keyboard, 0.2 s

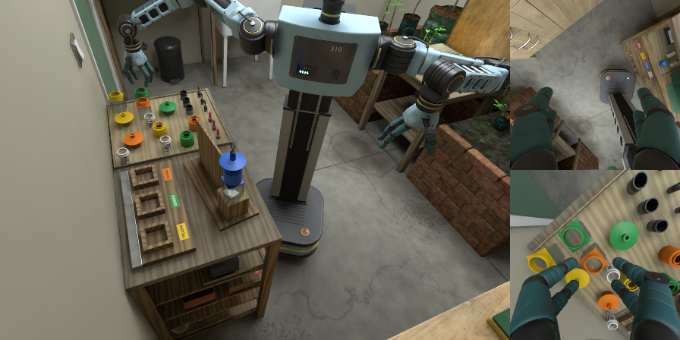R -440 713 1139, 1 100 0, 96 -1 -27, 48, tips 19 -32 131, 19 32 131, -19 32 131, -19 -32 131. L 474 584 658, 0 100 0, -98 0 19, 112, tips 19 66 131, 19 -66 131, -19 -66 131, -19 66 131. Base. Camera 1708, 4 74 68, 100 -5 0

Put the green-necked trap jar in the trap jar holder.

R> a15 f3 w21
